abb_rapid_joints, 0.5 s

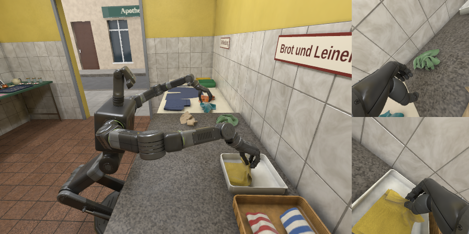R joints 121 44 -114 69 -99 46 -143, 724 -335 77, 17 -1 -99, 98 -6 17, 0, tips 17 37 125, 22 52 126, 5 52 125, -12 47 122, -28 49 109. L joints 108 59 -76 77 90 -64 -1, 646 365 142, 16 -6 -99, -93 33 -17, 46, tips 15 -16 124, 21 -77 125, 4 -77 125, -12 -78 122, -28 -79 109. Torso joints 171. Base. Camera 381 -968 604, 1 91 -41, 100 -3 -3
T_ROB_R: MoveAbsJ [121.3,43.9,-113.8,69.3,-98.8,46.3,-143.4], vmax, fine, tool0;
T_ROB_R: g_MoveTo 0.3;
T_ROB_R: Set_thumb [16.9,36.7,125.2];
T_ROB_R: Set_index [21.7,51.7,126.1];
T_ROB_R: Set_middle [4.7,52.2,125.5];
T_ROB_R: Set_ring [-12.1,47.1,122.0];
T_ROB_R: Set_little [-28.0,49.3,109.2];
T_ROB_L: MoveAbsJ [108.0,58.9,-76.0,76.9,90.2,-63.8,-1.4], vmax, fine, tool0;
T_ROB_L: g_MoveTo 45.9;
T_ROB_L: Set_thumb [15.2,-16.2,124.2];
T_ROB_L: Set_index [21.2,-77.1,125.3];
T_ROB_L: Set_middle [4.2,-77.2,125.4];
T_ROB_L: Set_ring [-12.5,-77.7,121.8];
T_ROB_L: Set_little [-27.9,-79.4,109.0];
Set_torso [171.4];
Set_base [0.0,0.0,0.0];

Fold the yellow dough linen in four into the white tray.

T_ROB_R: MoveAbsJ [119.3,41.9,-113.3,65.4,-97.7,45.1,-145.3], vmax, fine, tool0;
T_ROB_R: g_MoveTo 0.0;
T_ROB_R: Set_thumb [19.8,74.9,105.4];
T_ROB_R: Set_index [18.9,30.2,115.6];
T_ROB_R: Set_middle [4.8,42.0,119.7];
T_ROB_R: Set_ring [-12.0,47.0,122.0];
T_ROB_R: Set_little [-27.8,49.8,109.2];
T_ROB_L: MoveAbsJ [108.0,58.9,-76.0,76.8,90.3,-63.8,-1.4], vmax, fine, tool0;
T_ROB_L: g_MoveTo 46.2;
T_ROB_L: Set_thumb [15.3,-16.1,124.2];
T_ROB_L: Set_index [21.1,-77.6,125.3];
T_ROB_L: Set_middle [4.3,-77.7,125.3];
T_ROB_L: Set_little [-27.9,-79.6,108.9];
Set_base [0.0,-0.1,0.0];
